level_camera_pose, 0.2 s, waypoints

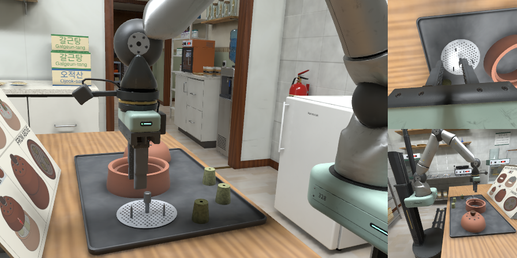R -89 208 527, 0 100 0, -38 0 92, 36. Camera 298, 1 22 98, 100 -5 0
R478552382500600500462500592036

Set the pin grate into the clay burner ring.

R479553384
